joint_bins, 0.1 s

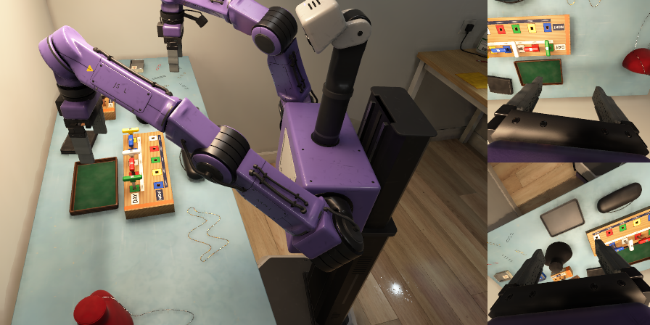R joints 162 -17 -41 86 59 -110 -2, 451 -377 260, 0 0 -100, 0 100 0, 94. L joints 129 -14 28 19 41 -141 79, 586 49 263, 0 0 -100, 0 100 0, 94. Torso joints 561. Base. Camera 304 677 768, -6 -75 -66, -100 3 6

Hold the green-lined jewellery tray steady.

129 128 128 129 128 128 128 255 130 129 128 132 127 132 126 255 128 135 128 130
